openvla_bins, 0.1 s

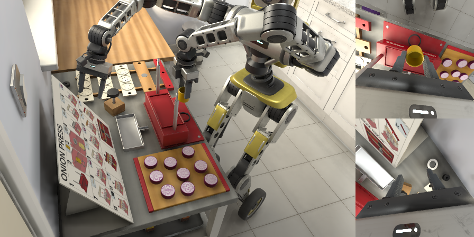R -319 -97 1070, -28 86 42, -96 -29 -3, 62. L 24 -101 1082, -4 71 70, 39 66 -64, 43. Base. Camera 801, 6 -74 -67

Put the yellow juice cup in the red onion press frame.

117 131 136 116 149 143 143 128 142 142 127 129 130 95 128 128 128
